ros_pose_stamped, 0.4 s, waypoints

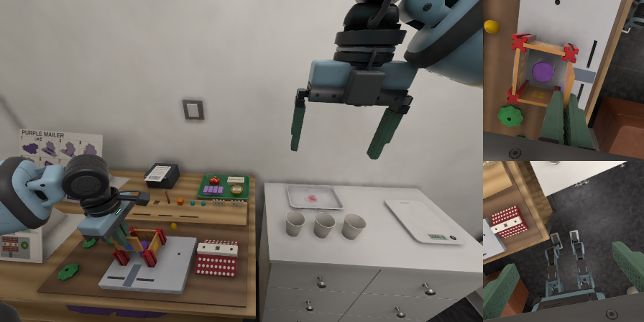R 426 -73 441, 0 0 -100, 0 -100 0, 110. L 355 380 152, 0 0 -100, -99 -15 0, 4. Base. Camera 142 19 579, 82 18 -54, 21 -98 0
right_pose: {position: {x: 0.4257, y: -0.0726, z: 0.4414}, orientation: {x: -1.000, y: 0.001, z: 0.000, w: 0.001}}
right_gripper: {position: 0.1100}
left_pose: {position: {x: 0.3548, y: 0.3795, z: 0.1517}, orientation: {x: -0.758, y: 0.652, z: 0.001, w: 0.000}}
left_gripper: {position: 0.0038}
base: {forward: 0.0000, left: 0.0000, turn_left: 0.000}

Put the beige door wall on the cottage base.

right_pose: {position: {x: 0.4258, y: -0.0726, z: 0.4413}, orientation: {x: -1.000, y: 0.001, z: 0.000, w: 0.000}}
left_pose: {position: {x: 0.3549, y: 0.3796, z: 0.1434}, orientation: {x: -0.758, y: 0.652, z: 0.001, w: 0.000}}
left_gripper: {position: 0.0000}
base: {forward: -0.0001, left: 0.0001, turn_left: 0.000}
